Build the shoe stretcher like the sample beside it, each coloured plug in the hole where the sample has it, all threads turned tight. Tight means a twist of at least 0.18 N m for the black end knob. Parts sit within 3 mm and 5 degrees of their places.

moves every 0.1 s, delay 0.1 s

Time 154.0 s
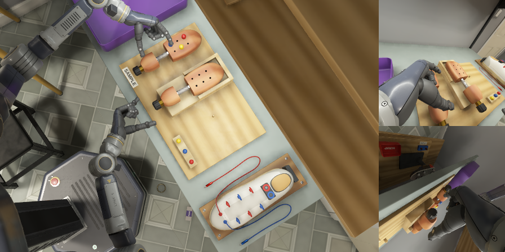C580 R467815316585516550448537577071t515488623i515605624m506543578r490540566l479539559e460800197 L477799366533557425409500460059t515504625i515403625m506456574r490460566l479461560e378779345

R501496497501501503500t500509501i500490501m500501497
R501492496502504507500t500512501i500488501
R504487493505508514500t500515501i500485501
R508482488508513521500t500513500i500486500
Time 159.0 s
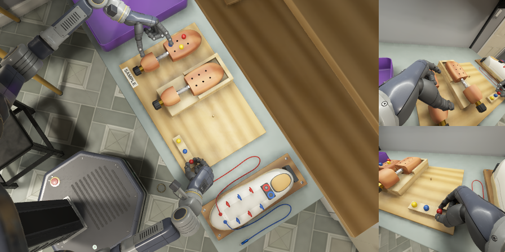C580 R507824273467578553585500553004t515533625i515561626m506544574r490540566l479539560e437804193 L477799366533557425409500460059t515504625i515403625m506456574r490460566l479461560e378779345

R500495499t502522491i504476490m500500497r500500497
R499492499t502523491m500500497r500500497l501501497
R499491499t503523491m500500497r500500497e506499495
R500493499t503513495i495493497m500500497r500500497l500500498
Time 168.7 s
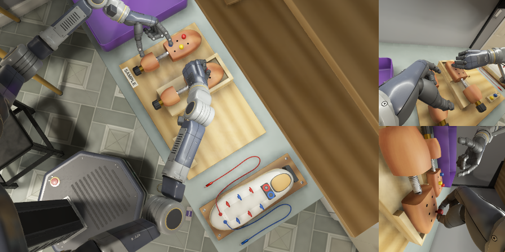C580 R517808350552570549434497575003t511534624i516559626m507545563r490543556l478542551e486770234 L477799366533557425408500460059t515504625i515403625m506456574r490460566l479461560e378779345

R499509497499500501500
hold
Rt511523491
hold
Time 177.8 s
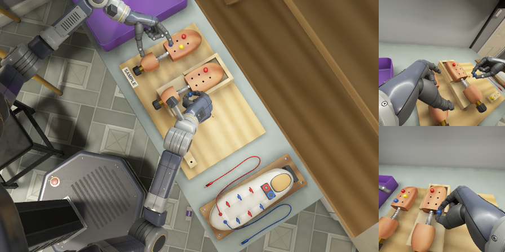C580 R507803330472578556591503540004t515531624i516556626m506545563r490543556l478542551e475789219 L477799366533557425409500460059t515504625i515403625m506456574r490460566l479461560e378779345

R503504524
R502504513
R501502504500501500500t502520493i504479491
Rt502513496i503486495m500500499r499501499
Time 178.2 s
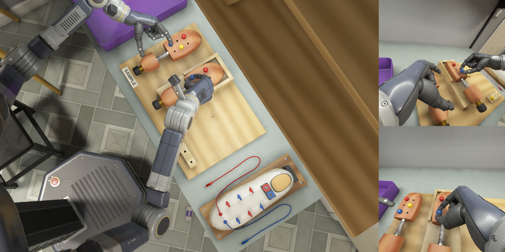C580 R508805343473578556593504537004t515532624i516556626m506545563r490543556l478542551e477783229 L477799366533557425409500460059t515504625i515403625m506456574r490460566l479461560e377779345

Rt501511497i502489496
R500500498
hold
hold
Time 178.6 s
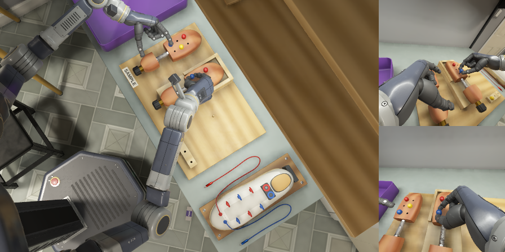C580 R508805343474578557593505537005t515531624i516557626m506545562r489543556l478542551e477783229 L477799366533557425409500460059t515504625i515403625m506456574r490460566l479461560e377779345

hold
R501500498
hold
R500499498
hold
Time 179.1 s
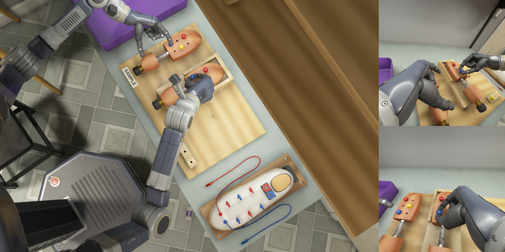C580 R509805343474578557593505537005t515531624i516557626m506545562r489543556l478542551e477783229 L477799366533557425409500460059t515504625i515403625m506456574r490460566l479461560e378779345

hold
R499500499501500499500
R499501499501500498500
R499502498
R499503498501500499500
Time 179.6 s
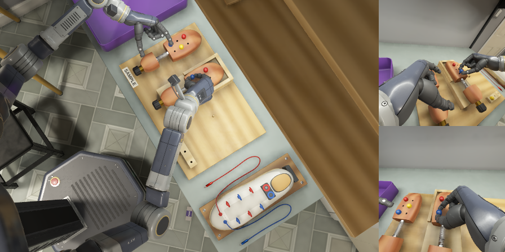C580 R509806343475578557593503537005t515531624i516557626m506545562r489543556l478542551e476784229 L477799366533557425409500460059t515504625i515403625m506456574r490460566l479461560e378779345

R499504499
R499505499
R499506499
R499508499t502514496i502486495
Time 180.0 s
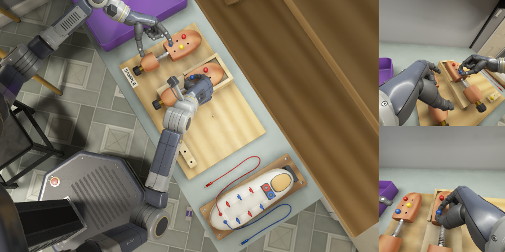C580 R508807343476578558593502537005t515531624i516557626m506545562r489543556l478542551e475785228 L477799366533557425408500460059t515504625i515403625m506456574r490460566l479461560e378779345

R499508498t502517495i503484494
R499509498t501519494i503482493
Rt500521493i503480492
Rt500523492i503477490
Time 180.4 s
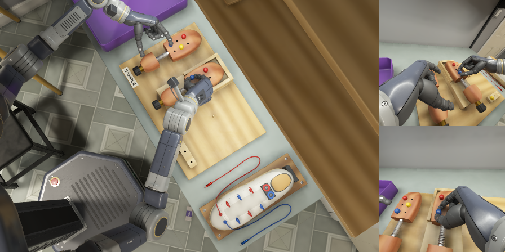C580 R509808343476577559593501537004t517531624i517556626m506545562r489543556l478542551e475785228 L477799366533557425408500460059t515504625i515403625m506456574r490460566l479461560e378779345

Rt500524491i504476489
hold
Rt500519494i502482493
R499502499t500506498i501494498
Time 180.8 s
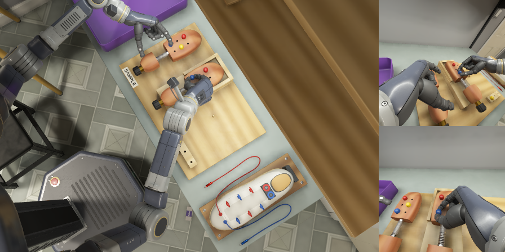C580 R509808343476577559593501537004t517531624i517556626m506545562r489543556l478542551e475785228 L477799366533557425408500460059t515504625i515403625m506456574r490460566l479461560e378779345

R499498499t501499500i501501500
R499492499t501498500i501502500
R499487498t500497500i500503500e506495501
R498488494t500496500i499503500
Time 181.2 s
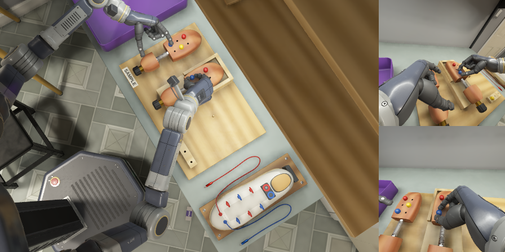C580 R508806343475578558593502537007t517529624i517558626m506545562r489543556l478542551e475785229 L478799366533557425409500460059t515504625i515403625m506456574r490460566l479461560e378779345

R497493486500499500500t499489500i499514500m500499505r500498504l500499502
R494496475500497500500t499484500i499520499m500499504r500499503l501498505
R493496463501496500500t499488500m500499508r500498506l500499504
R491499454501496499500t499495500m500500506r500499503
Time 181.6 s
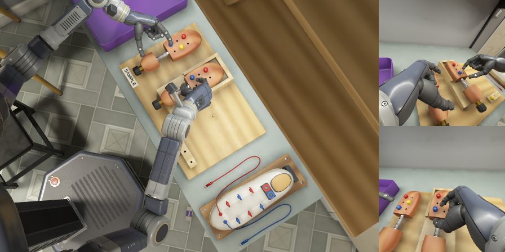C580 R507804335474578557592502539027t516517624i516574626m506544566r490542559l478540554e476787224 L477799366533557425409500460059t515504625i515403625m506456574r490460566l479461560e377779345

R489503449500495499500m500500506r500500502l501498503
R488508447500495500500m500500504r500500502l501498503
R488511447500495500500l501499503
R489512449500495500500r500500502
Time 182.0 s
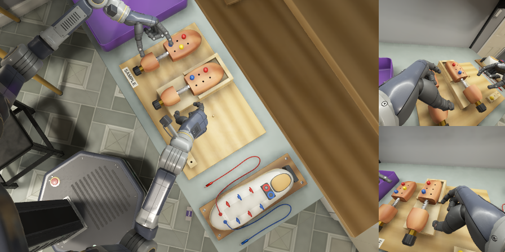C580 R502806313471578556589500545032t515514624i515580625m506544573r490541563l479538558e466797207 L477799366533557425408500460059t515504625i515403625m506456574r490460566l479461560e378779345

R490513453500495499500r500500502
R492514461501495499500l500501501
R493514469500496500500
R495510479r500499501
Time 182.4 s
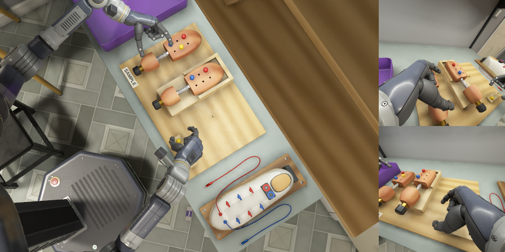C580 R498812294469578555586499551032t515514624i515580625m506544574r490541565l478539559e447803198 L477799366533557425408500460059t515504625i515403625m506456574r490460566l479461560e378779345

R498506488500499500500
R499503494
hold
hold
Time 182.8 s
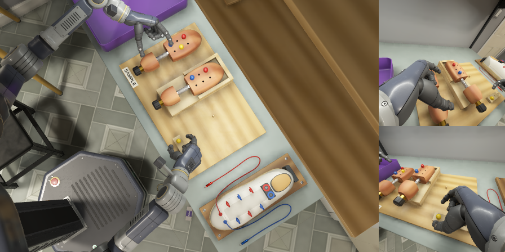C580 R497814290468578554585499552032t515514624i515580625m506544574r490540566l478539560e439804197 L477799366533557425408500460059t515504625i515403625m506456574r490460566l479461560e378779345

R500502499t500504500i500496500
R500504500t500505500
R499507500t500505500i500496500
R499510500499499500500t500504500i500496500
R499512501t500504500i500496500
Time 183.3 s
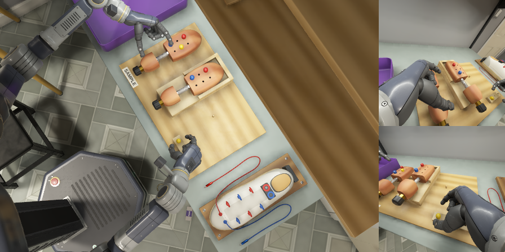C580 R497816290468578554585499552026t515519624i515576625m506544574r490540566l478539560e438804197 L477799366533557425409500460059t515504625i515403625m506456574r490460566l479461560e378779345

R498512501500500500500t500504500i500496500
R498512501t500504500i500496500
R499511500t500504500
R499507500t500504500i500496500
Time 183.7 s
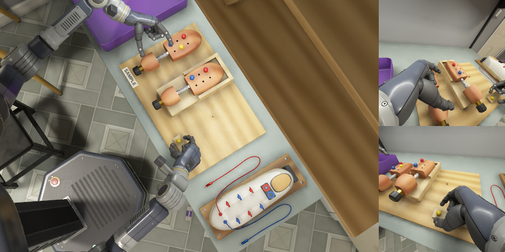C580 R497822291467578553585500553019t515523624i516571625m506544574r490540566l478539560e437805197 L477799366533557425409500460059t515504625i515403625m506456574r490460566l479461560e378779345

R499504500t499504500i499497500
Rt499504500i499497500
Rt500505500i500496500
Rt500505500i500496500
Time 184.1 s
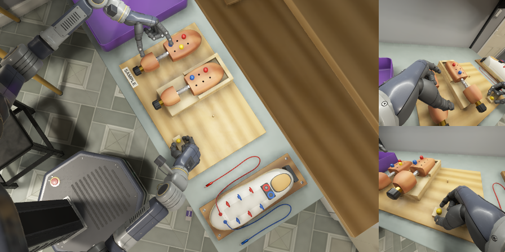C580 R497824291467578553585500553013t515528624i515568625m506544574r490540566l478539560e436805197 L477799366533557425409500460059t515504625i515403625m506456574r490460566l479461560e378779345

Rt500504500i500496500
Rt500505500i500496500
Rt500505500i500496500
Rt500505500i501496500
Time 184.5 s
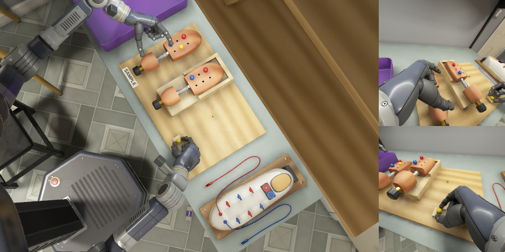C580 R497824291467578553585500553006t515533625i515563625m506544574r490540566l478539560e436805197 L477799366533557425409500460059t515504625i515403625m506456574r490460566l479461560e378779345

Rt500504498i501497499
R500498499t501513495i502488496m500500498r500500498l501500498
R500496499t502521491i503480492m500500497r500500497
R500493499t501513496i502488496m500500497l501500497
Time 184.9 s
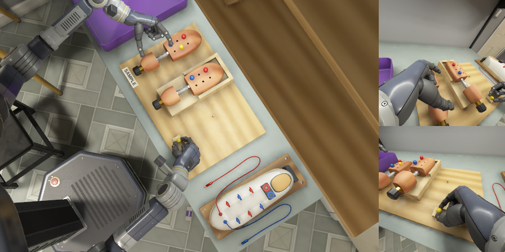C580 R497824291467578553585500553003t515535624i516561625m506544573r490540565l478539559e436805197 L477799366533557425408500460059t515504625i515403625m506456574r490460566l479461560e378779345

R500491499t501510497i502491497m500500497r500500497
R499492499m500500497r500500497l501500498
R499494499i501491497m500500497l500500498
R500496499m500500497r500500497l500500498
